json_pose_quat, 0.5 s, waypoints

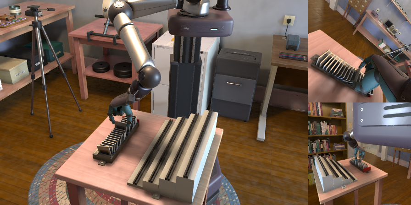R 480 -290 79, 0 0 -100, -33 -94 0, 29, tips 15 16 124, 15 76 125, 7 44 65, -10 42 58, -21 40 53. Base. Camera 1408 -150 720, -86 -1 -51, -2 100 2
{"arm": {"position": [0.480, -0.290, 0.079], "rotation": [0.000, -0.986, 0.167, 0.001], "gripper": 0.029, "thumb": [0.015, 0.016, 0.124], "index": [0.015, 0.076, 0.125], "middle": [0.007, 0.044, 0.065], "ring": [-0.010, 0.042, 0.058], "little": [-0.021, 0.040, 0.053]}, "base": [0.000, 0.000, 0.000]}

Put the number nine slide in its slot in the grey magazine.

{"arm": {"position": [0.480, -0.290, 0.073], "gripper": 0.014, "thumb": [0.015, 0.023, 0.123], "index": [0.015, 0.070, 0.124], "ring": [-0.010, 0.043, 0.058]}}
